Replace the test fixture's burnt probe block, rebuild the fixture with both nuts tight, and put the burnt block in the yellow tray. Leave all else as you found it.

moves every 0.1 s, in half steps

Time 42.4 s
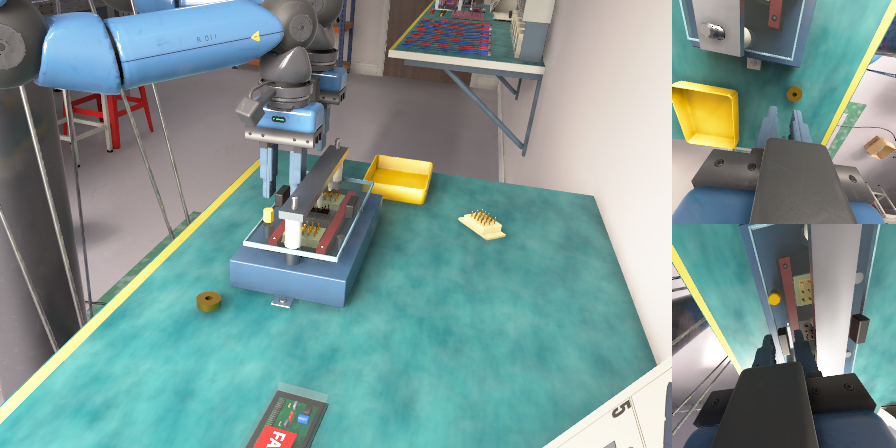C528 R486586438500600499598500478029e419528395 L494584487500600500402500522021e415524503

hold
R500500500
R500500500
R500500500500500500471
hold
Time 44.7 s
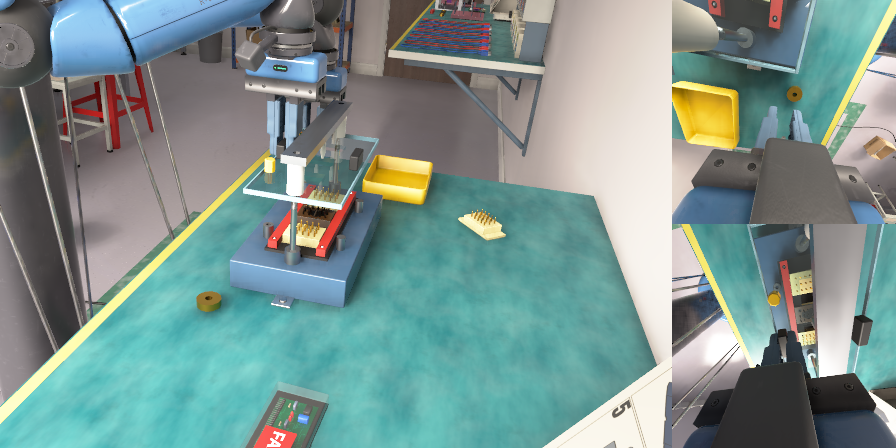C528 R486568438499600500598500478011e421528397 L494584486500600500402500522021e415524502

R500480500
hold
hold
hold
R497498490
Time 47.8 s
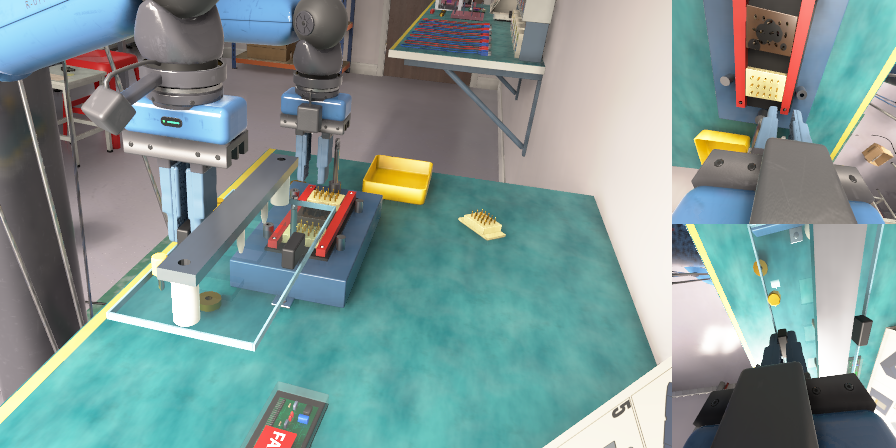C528 R471566370500600500598500478011e399527399 L496588460500600500402500522021e430527505

L501522502
L500512500
hold
hold
L498498501500500500479
hold
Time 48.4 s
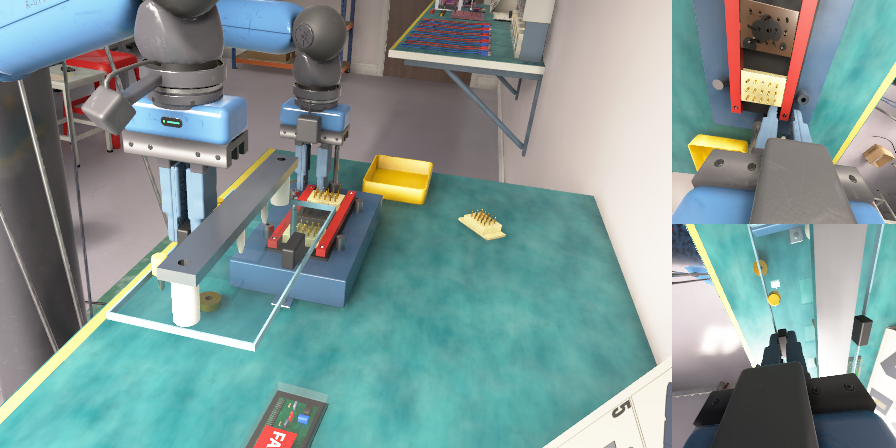C528 R471566370500600500598500478011e399527399 L496591460500600500402500522021e430527505

L500500500
hold
hold
hold
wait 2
L498488501
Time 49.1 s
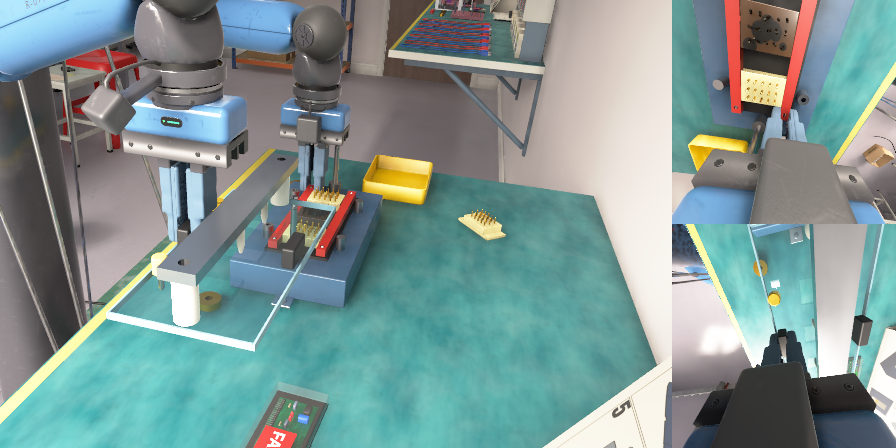C528 R471566370500600500598500478011e399527399 L496591460500600500402500522011e430527505

L498476501
L495464503
L487460504
L469476506
L456500510
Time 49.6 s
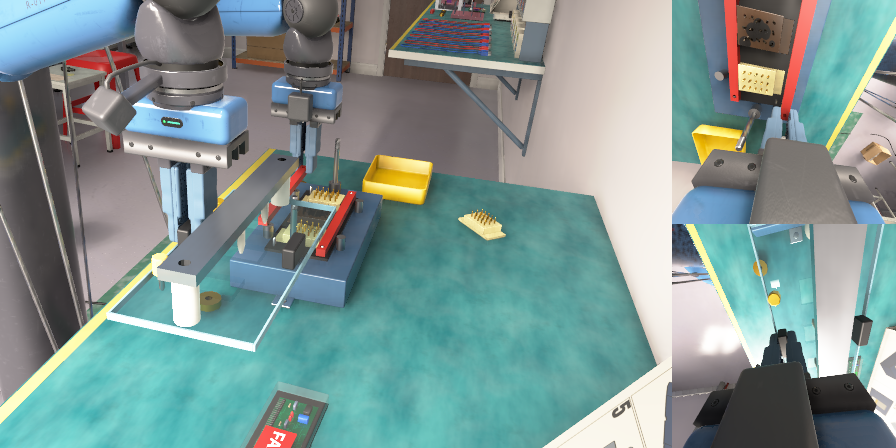C528 R471566370500600500598500478011e399527399 L492584461500600500402500522011e427527507

L464526508
L482542504
L494538501
R502498499 L498526501500500500510
L500514500
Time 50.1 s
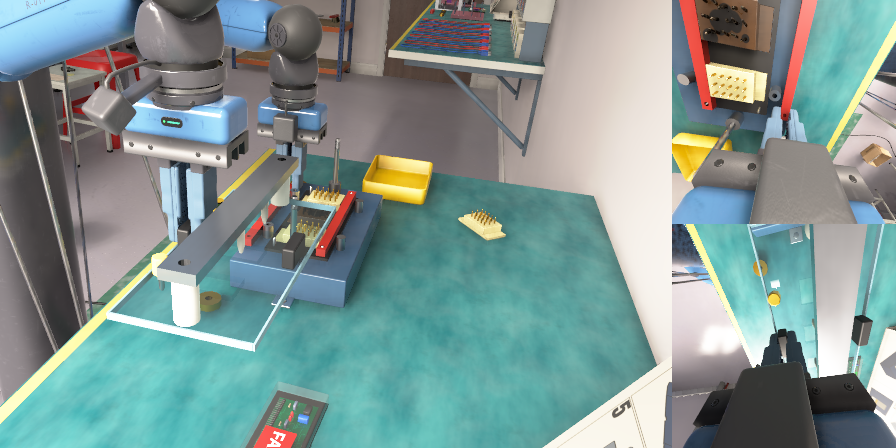C528 R471566370500600500598500478011e399527399 L487592462500600500402500522011e424526511

hold
hold
hold
hold
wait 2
L504464498
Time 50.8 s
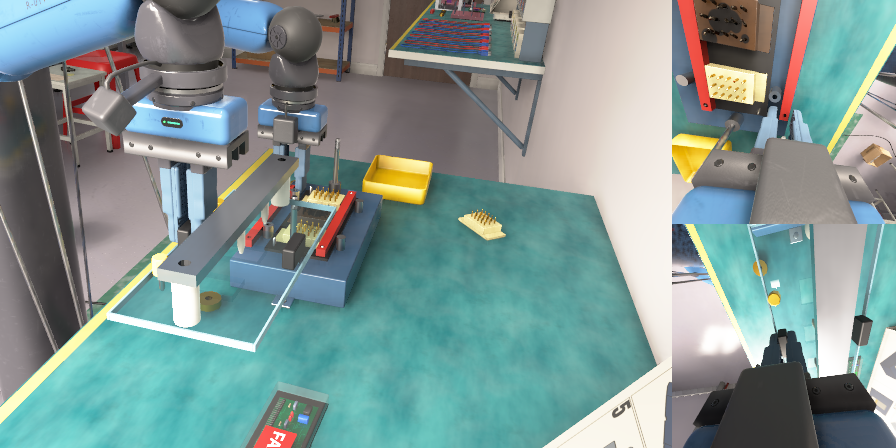C528 R471566370500600500598500478011e399527399 L487593462500600500402500522021e424526510

L511430495
L524418484
L541420474
L560432467
L573450467
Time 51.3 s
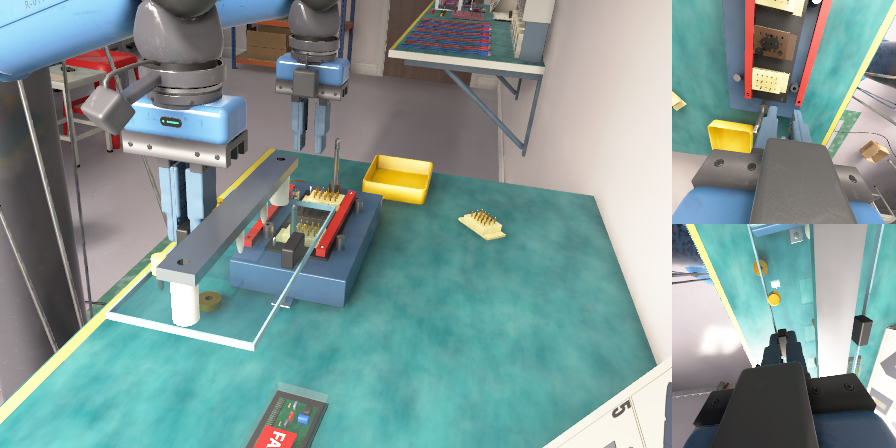C528 R471566370500600500598500478011e399527399 L494574458500600500402500522021e433528504

L573476485
L563502503
L543542511
L523574511
L511582508
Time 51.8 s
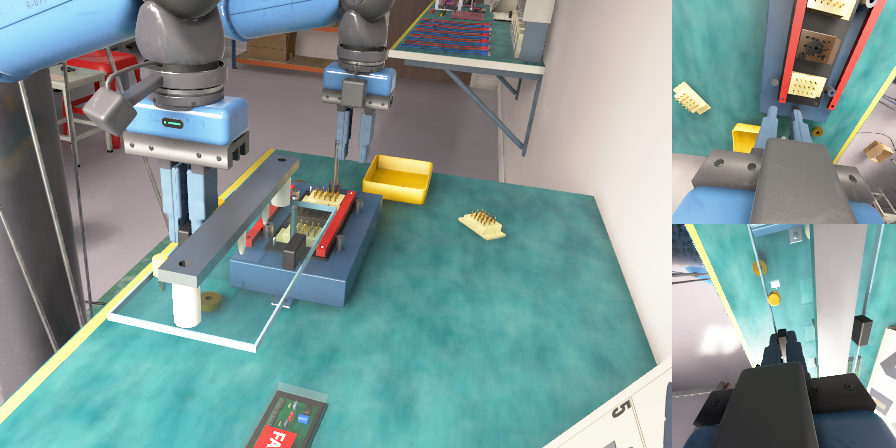C528 R471566370500600500598500478011e399527399 L511578456499600500402499522021e442528496

L504574503
L500554500
L498532501
L498514501
hold
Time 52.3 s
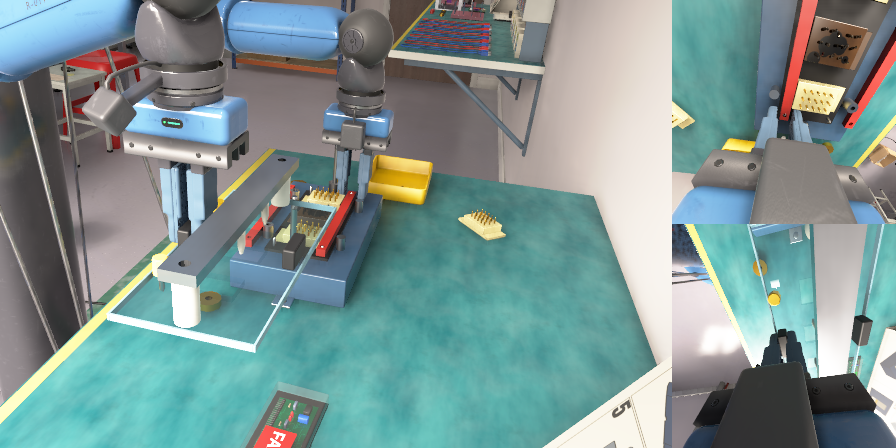C528 R471566370500600500598500478011e399527399 L511591456500600500402500522021e442528497

hold
L500500500500500500479
L500500500
hold
hold
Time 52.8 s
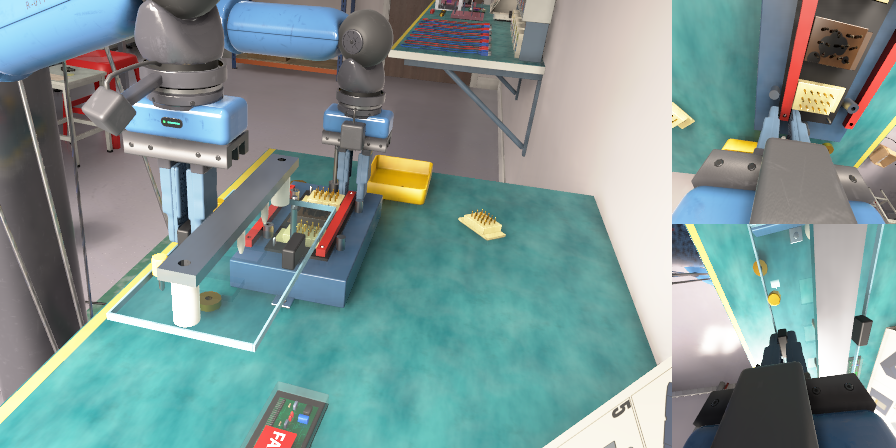C528 R471566370500600500598500478011e399527399 L511591456500600500402500522012e442528497

hold
hold
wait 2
L500488500
L500474500
L506462499
